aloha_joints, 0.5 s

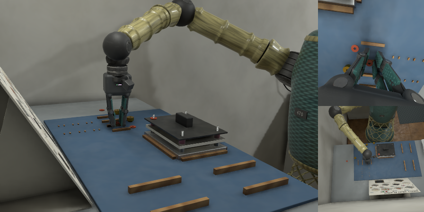R joints 119 27 57 88 -63 -74 -41, 819 -91 34, 0 -1 -100, 100 3 0, 19. Torso joints 419. Base. Camera 990 931 342, -28 -93 -24, -96 28 3
[2.077, 0.465, 1.002, 1.543, -1.095, -1.300, -0.717, 0.17, 0.419, 0.000, 0.000, 0.000]

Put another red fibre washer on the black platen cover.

[2.130, 0.470, 1.038, 1.542, -1.057, -1.368, -0.718, 0.14, 0.420, 0.000, 0.000, 0.000]
